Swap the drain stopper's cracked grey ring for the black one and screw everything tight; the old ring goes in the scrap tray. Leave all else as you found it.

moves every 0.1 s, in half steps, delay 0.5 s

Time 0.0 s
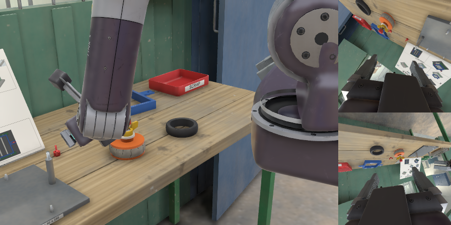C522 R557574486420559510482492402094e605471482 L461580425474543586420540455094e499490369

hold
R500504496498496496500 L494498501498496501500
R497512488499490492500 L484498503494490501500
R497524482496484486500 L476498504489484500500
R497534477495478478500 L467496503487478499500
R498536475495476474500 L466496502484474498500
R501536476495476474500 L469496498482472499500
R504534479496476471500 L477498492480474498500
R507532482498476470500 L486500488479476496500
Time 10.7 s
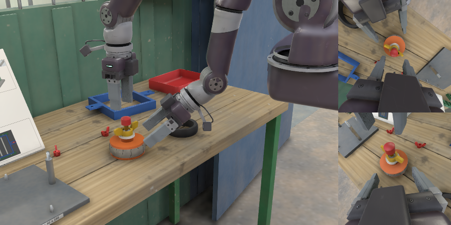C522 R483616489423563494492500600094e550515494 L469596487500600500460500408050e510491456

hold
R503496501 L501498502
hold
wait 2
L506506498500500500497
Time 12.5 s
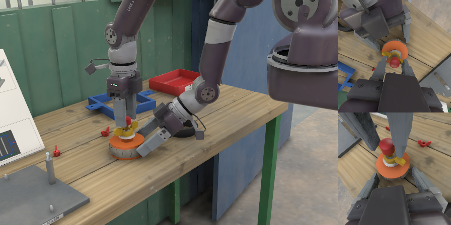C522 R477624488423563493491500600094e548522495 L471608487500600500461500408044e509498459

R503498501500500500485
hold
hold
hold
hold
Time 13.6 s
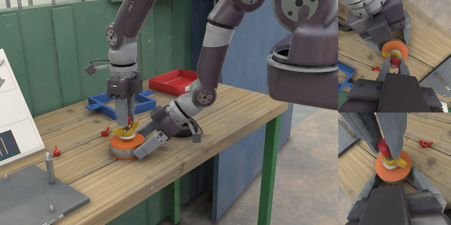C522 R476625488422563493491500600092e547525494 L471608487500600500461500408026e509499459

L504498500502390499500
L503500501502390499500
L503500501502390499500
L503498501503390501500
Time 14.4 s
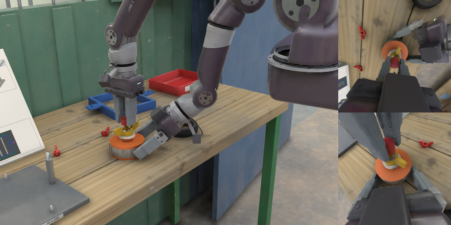C522 R476625488422562493491500600092e547525495 L471608487500600500593500462026e508499459

L503500501502390499500
L503498501500392500500
L502498499502392499500
L502498499502390499500
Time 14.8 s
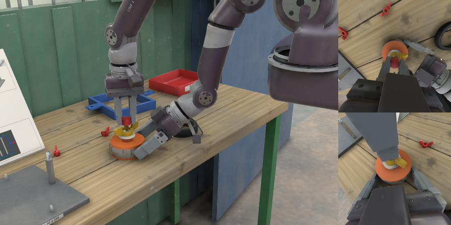C522 R476625488422562493491500600092e547525494 L471608487500600500590500543026e508498459

L503498501502392499500
L503500501502392499500
L503500501502390499500
L502500499503390501500
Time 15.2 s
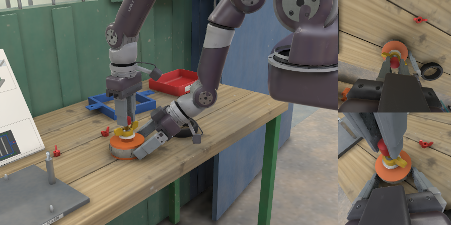C522 R476625488422562493491500600092e547525494 L471608487500600500539500592026e508498459

L502500499503390501500
L502500499503392501500
L502500499503390501500
L502500499503390501500
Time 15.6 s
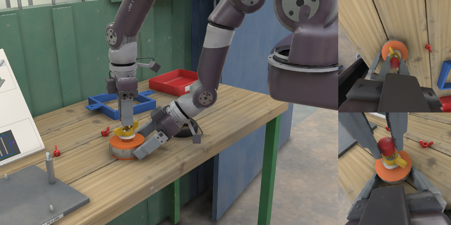C522 R476625488422562493491500600092e547525495 L471608487500600499450501586026e508498459

L502500499503392501500
L502500499503392501500
L502500499500398500500
L504500498500436500500
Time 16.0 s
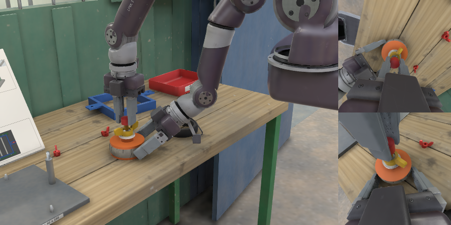C522 R476625488422562493491500600092e547525494 L471608487500600500402501520026e508498459

L504500498500478500511
hold
hold
hold
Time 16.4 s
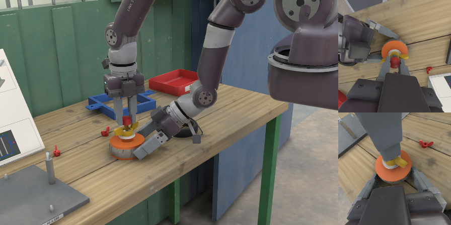C522 R476625488422562493491500600092e547525494 L471608487500600500417500444026e508498459

L498498501500506500500
L500498500500544500500
L500498500500586500500
L500498500498604501500
L502498499498608501500
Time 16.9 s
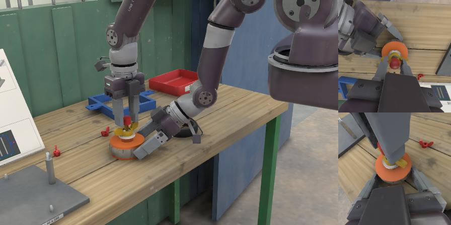C522 R476625488422562493491500600092e547525494 L472608487500600500423500436037e508498459

L502500499500608500500
L500500500500606500500
L502498499500608500500
L502498499500606500500
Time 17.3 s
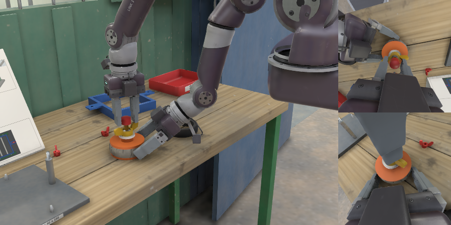C522 R476625488422562493491500600092e547525494 L471608487500600500403500475037e508498459

L502498499498608501500
L500500500498608501500
L500500500498608501500
L502498499500606500500
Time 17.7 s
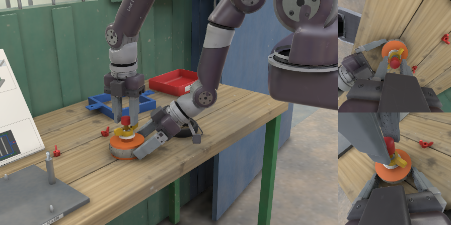C522 R476625488422562493491500600092e547525494 L472608487500600500416500555037e508497459

L503498501500606500500
L500498500498606501500
L500498500498608501500
L502498499498608501500
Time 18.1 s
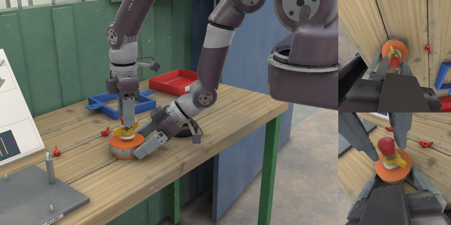C522 R476625488422562493491500600092e547525494 L472608487500600500484500599037e508497460

L502500499498608501500
L500500500500606500500
L502498499500606500500
L502498499498608501500
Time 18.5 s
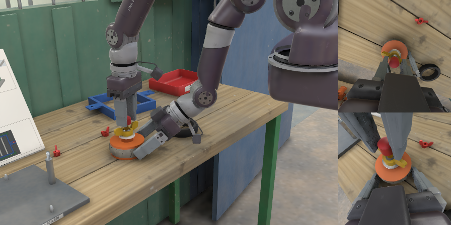C522 R476625488422562493491500600092e547525494 L472608487500600500553500585037e508497460

L500498500498608501500
L500498500498600501500
L502498499500560500500
L502500499500520500500
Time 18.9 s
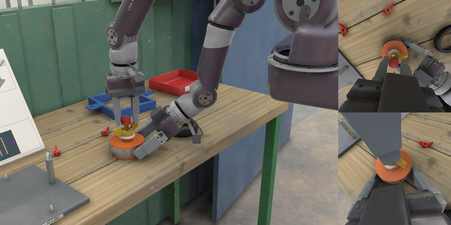C522 R475625488422562493491500600092e547525494 L472608487500600501600500509037e507497460

L500500500
L500498500500500500464
hold
hold
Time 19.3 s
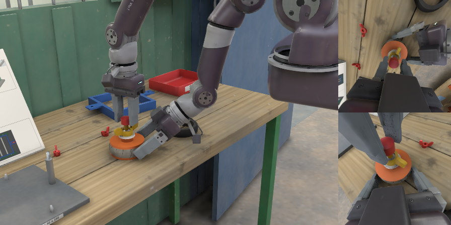C522 R475625488422562493491500600092e547525494 L472608487500600500578500438037e507497460

hold
hold
hold
L504498498500454500500
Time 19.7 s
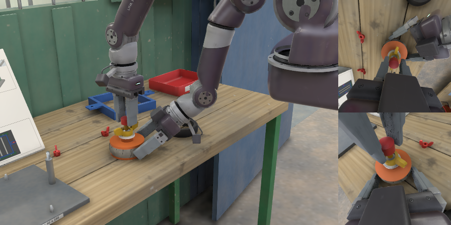C522 R475625488422562493491500600092e547525494 L471608487500600500576500435026e507497460

L504498498500408500500
L504498498502392499500
L504498498502390499500
L504498498500392500500
L504498498500392500500
L506498498500392500500
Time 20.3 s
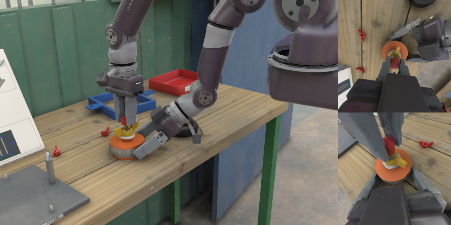C522 R475625488422562493490500600092e547525494 L471608487500600500589500455026e507497460

L506498498500392500500
L506498498502390499500
L506498498502390499500
L506498498502390499500
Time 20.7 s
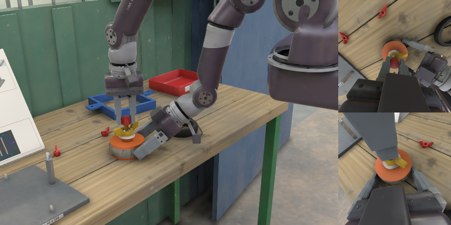C522 R475625488422562493490500600092e547525494 L471608488500600500594500535026e507497460

L506498499502392499500
L506500499502392499500
L504500500502392499500
L504500500502392499500
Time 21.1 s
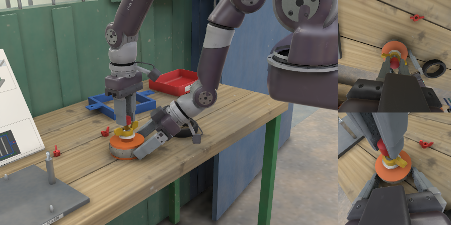C522 R475625488422562493491499600092e547525494 L471608487500600500547500588026e507497460

L504498500502390499500
L504498500503390501500
L504498500503392501500
L504498500503392501500
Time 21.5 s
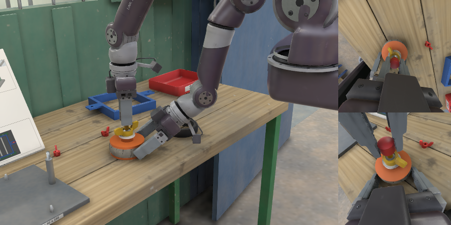C522 R475625488422562493491500600092e547525494 L471608487499600500467500594026e507497460

L504498500503390501500
L504498500502390499500
L504498500502398499500
L504498500500436500500
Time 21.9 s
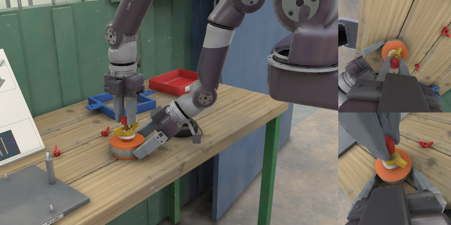C522 R475625488422562493491500600092e547525494 L471608487500600499405500531026e507497460

L504498500500478500511
hold
hold
L500500500
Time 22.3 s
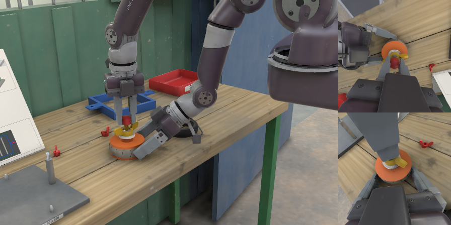C522 R475625488422562493491500600092e547525494 L471608487500600500413500451026e507496460

L500500500500506500500
L500500500500544500500
L500498500500586500500
L502498499498604501500
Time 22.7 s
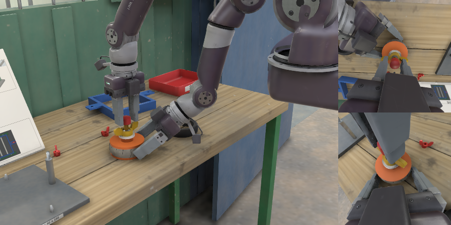C522 R475625488422562493491500600092e547525494 L472607487500600500423500436037e507496460

L502498499498608501500
L500498500500606500500
L500500500500608500500
L502500499500608500500
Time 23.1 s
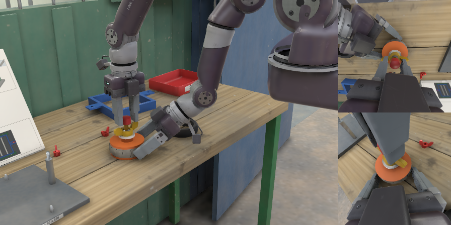C522 R475625488422562493491500600092e547525494 L472608487500600500415500448037e507496460

L502498499498608501500
L500498500498606501500
L500498500500606500500
L502500499500606500500
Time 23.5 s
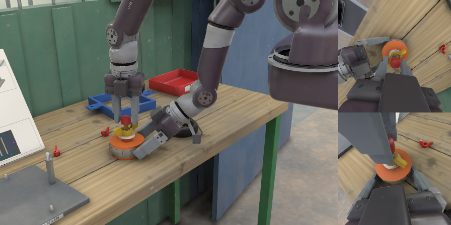C522 R475625488422562493491500600092e547525494 L472608487500600500407500536037e507496460

L502500499498606501500
L502498499498606501500
L502498499498608501500
L502498499498608501500
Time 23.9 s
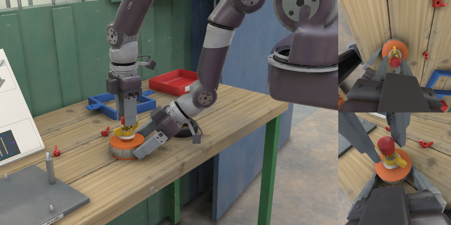C522 R475625488422562493491500600092e547525494 L472608487500600500464500593037e507496460

L502500499498608501500
L500500500498606501500
L500498500497608499500
L502498499499606498500
